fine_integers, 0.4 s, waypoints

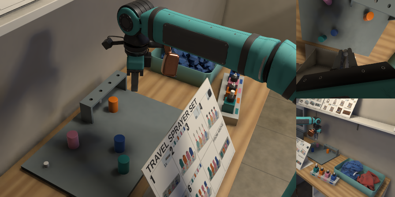R 596 20 245, 0 1 -100, 67 -75 -1, 14. Base. Camera 78 595 824, 48 -61 -63, -75 -65 5
59573,1983,24452,-29258,-11144,-47,1443,0,0,0

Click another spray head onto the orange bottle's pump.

54792,-10765,24341,-29317,-11313,41,898,13,-1,-1
